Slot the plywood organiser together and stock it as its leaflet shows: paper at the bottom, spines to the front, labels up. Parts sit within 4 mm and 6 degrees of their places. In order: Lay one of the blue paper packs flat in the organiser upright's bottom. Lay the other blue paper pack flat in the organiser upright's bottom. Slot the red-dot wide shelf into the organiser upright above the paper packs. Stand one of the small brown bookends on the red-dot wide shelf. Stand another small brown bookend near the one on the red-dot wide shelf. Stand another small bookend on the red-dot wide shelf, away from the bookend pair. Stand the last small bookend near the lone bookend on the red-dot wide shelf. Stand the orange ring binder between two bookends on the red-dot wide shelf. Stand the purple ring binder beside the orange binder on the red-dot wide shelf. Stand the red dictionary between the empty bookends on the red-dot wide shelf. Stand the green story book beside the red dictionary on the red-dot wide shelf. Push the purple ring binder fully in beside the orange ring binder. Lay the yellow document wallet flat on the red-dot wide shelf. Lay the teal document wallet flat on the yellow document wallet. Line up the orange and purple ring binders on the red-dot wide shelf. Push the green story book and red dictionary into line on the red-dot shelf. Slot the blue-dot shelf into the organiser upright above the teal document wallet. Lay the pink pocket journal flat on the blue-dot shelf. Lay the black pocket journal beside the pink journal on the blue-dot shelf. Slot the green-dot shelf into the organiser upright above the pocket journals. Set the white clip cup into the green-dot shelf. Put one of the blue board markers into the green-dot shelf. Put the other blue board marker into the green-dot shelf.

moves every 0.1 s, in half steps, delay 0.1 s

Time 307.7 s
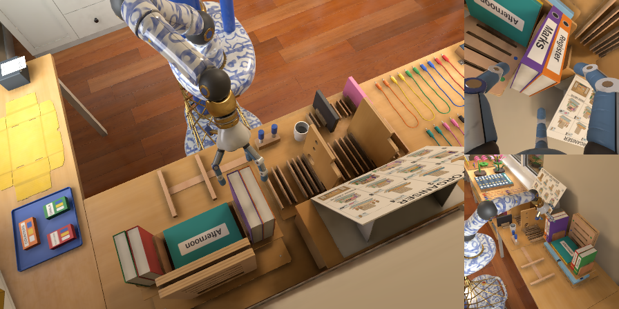C565 R492696325523582448592500540114t500435647i556533647m443532647e424633418

hold
hold
hold
R485512515499492497500t500503500i495497500m505498500
R471526533497484492500t500509500i491494500m510495500
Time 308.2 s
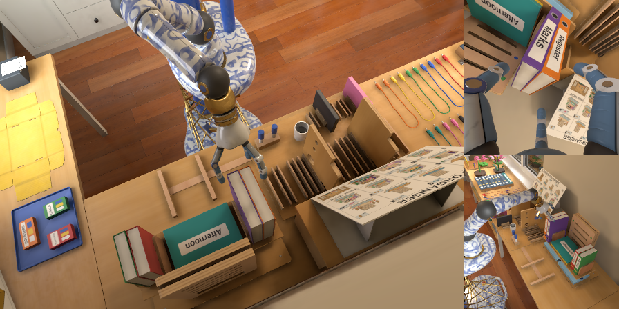C565 R492696325523582448592500540114t500435647i556533647m443532647e424633419

R470542550497478488500t500510500i490494500m510494500e423524533
R480556559495474485500t500508500i490494500m510494500e417538528
R488570554494470484500t500506500i490494500m510494500
R492578544494468484500t500505500i490494500m510494500
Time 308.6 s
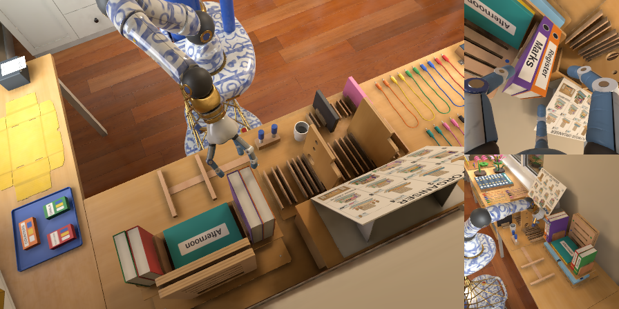C565 R487704335536579450585495553092t500445647i546526647m454527647e410637425

R489580515495472485500t500506500i490494500m510494500
R485576489497476488500t500507500i489494500m510494500
R485560474499484493500t500510500i489494500m511494500
R486540472500490496500t500512500i495498500m505497500
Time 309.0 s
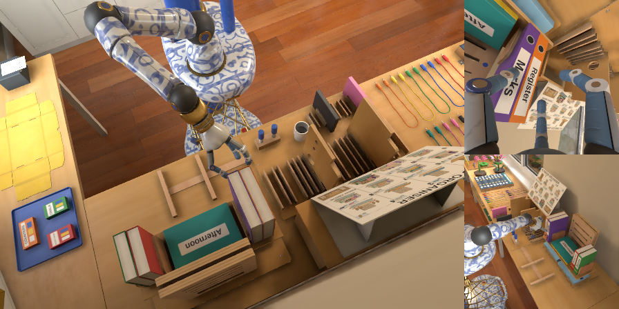C565 R485720339554572456571489570069t500452647i534520647m465520647e395653422

R492520483499496497500t500512500i495497500m505497500
R496506494t500506500i498499500m502499500
Rt500506498i489494497m511494497
Rt500503500i499499500m502499500
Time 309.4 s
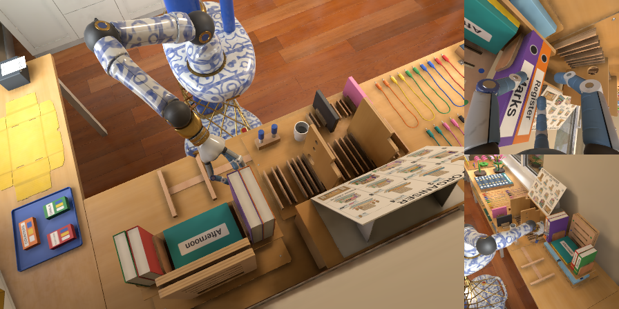C565 R484725336558570458568488573049t500465647i527516647m472516647e392662419

Rt500505499i496498499m504498499
Rt500511497i490494496m510494496
Rt500502501i503501501m497502501
Rt500498501
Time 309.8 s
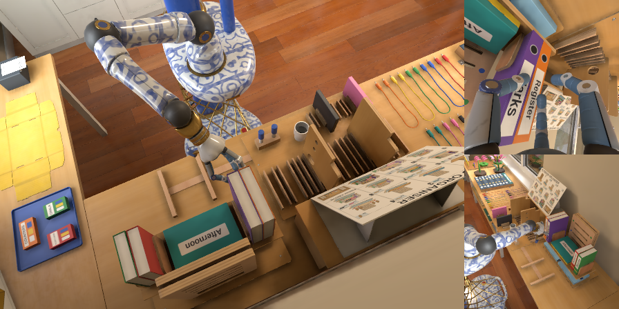C565 R484725336557570458568488573035t500472645i521512645m479512645e392662419

R503500499
R510500491
R515500485i501501500
R514500482
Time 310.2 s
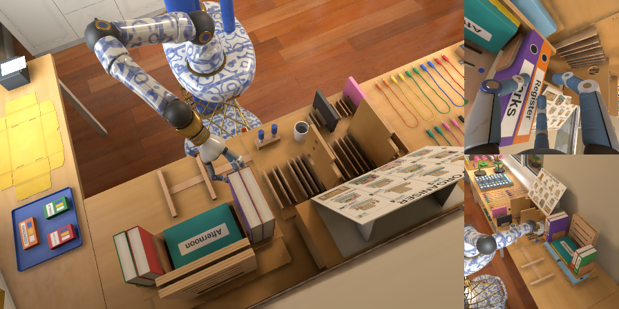C565 R484725335557570458568488573043t500470646i526514647m474515647e393662418

R508500486
R506498485
R506498485m499499500
hold
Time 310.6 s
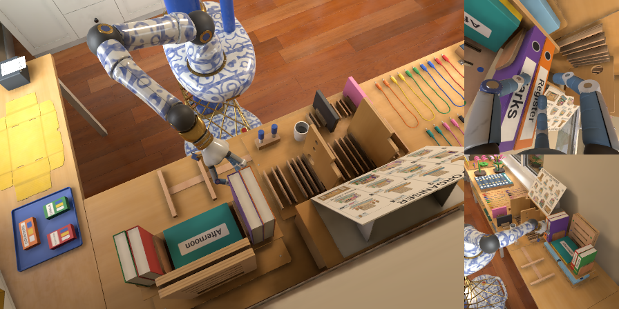C565 R486725332557570458568488573043t500471646i526515647m475516647e395662415

R502500496t500499501
R497500507m498498500
R492500518t500499501m498498500
R493500517m499500500
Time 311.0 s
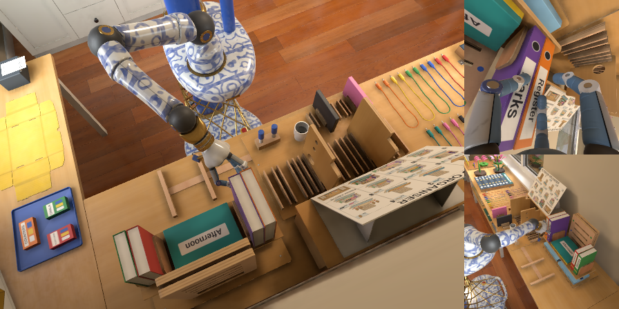C565 R487725331557570458568488573043t500470647i526515647m475515646e395662415

Rm500501500
hold
Rt500500499
hold
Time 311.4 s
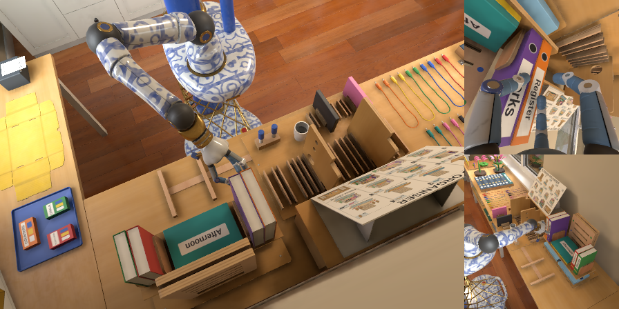C565 R486725334557570458568488573044t500470647i526515647m474515647e394661416

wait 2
R481496509495502502500
R457494514491506505500
R429496503484510506500e480474552
R411502480476514510500e487470551
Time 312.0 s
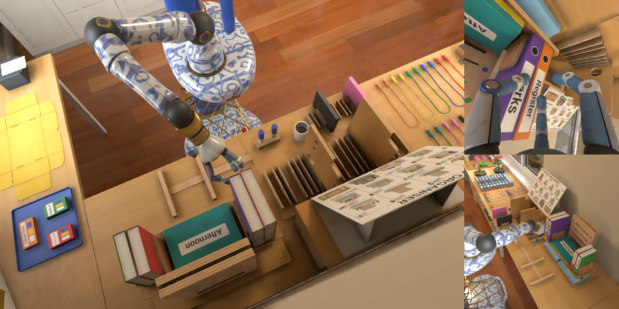C565 R482725335555570454569492572044t500470646i526515647m474515647e393659421

R403504463470514509500
R403504457466512508500e509460534
R401504456467508506500e493492527
R401504456471504503500e461540525
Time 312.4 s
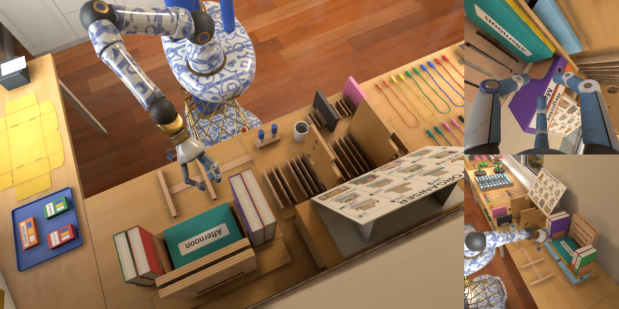C565 R464725329547563439575507566044t500470646i526515647m474515647e391653430

R398506455473504502500e457554521
R397508456476504501500
R401510456479502504500
R399512455482502506500
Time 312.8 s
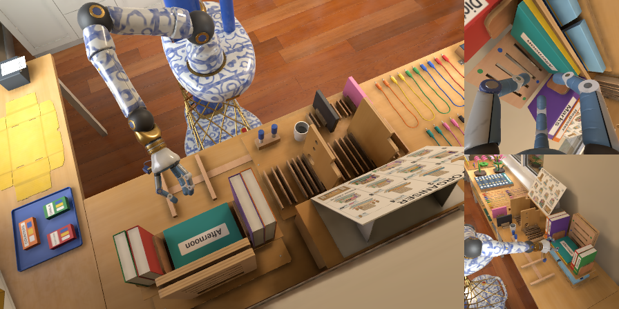C565 R441726319544548424577523560044t500470646i526515647m474515647e386659433

R401512452483502508500
R405512447485504511500
R413512444486504513500
R425510442487502514500
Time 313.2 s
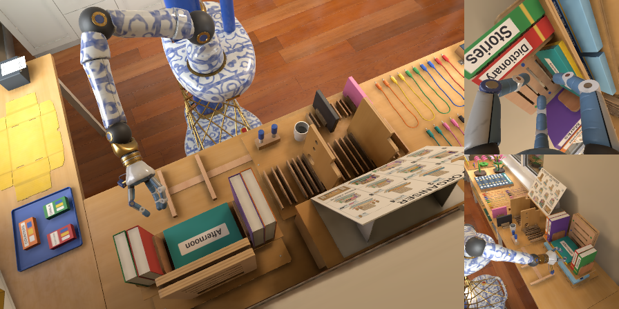C565 R421729309541541419576534556044t500470646i526515647m474515647e387660429

R443506450488500512500
R461502459491502511500
R479500478
R495500491
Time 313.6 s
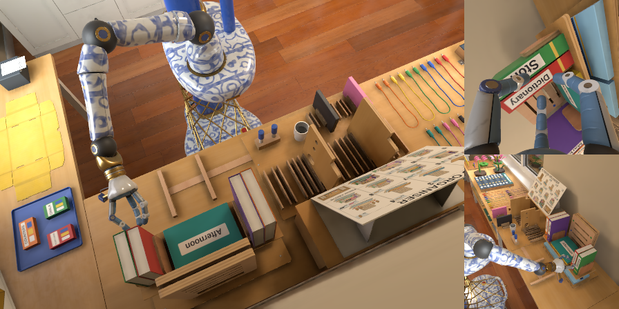C565 R408731298538538416572545553044t500470646i526515647m474515647e389665421

hold
hold
hold
R504504491
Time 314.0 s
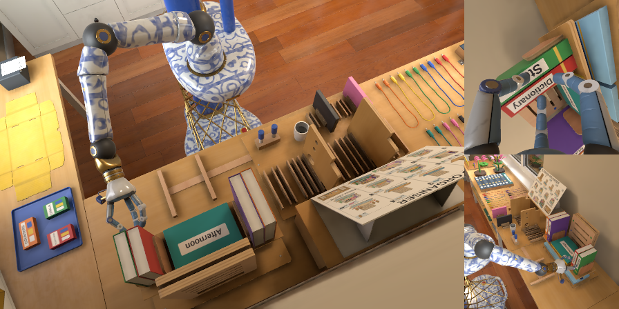C565 R407731297537538415572546552044t500470646i526515647m474515647e389665421

R507510483
R508508482
R506502485
R507500490
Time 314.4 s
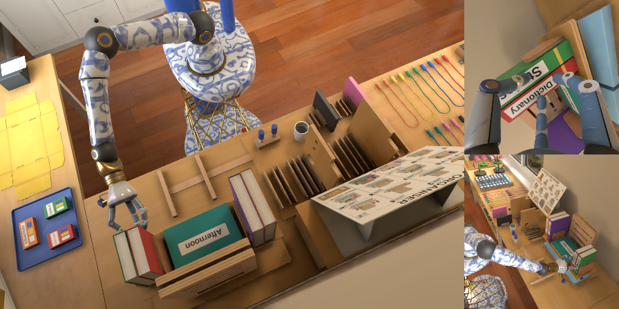C565 R408732294537538415572546552044t500470646i526515647m474515647e389667418

R507500490
Rt500500501
hold
R497500507
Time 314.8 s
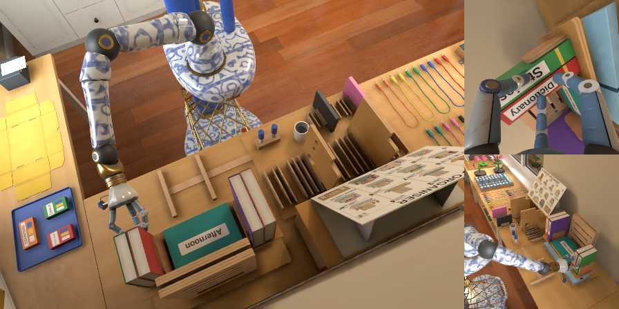C565 R409732293537538415572547552043t500470646i526515647m475515646e390667417

R493500517
R494500515
hold
hold
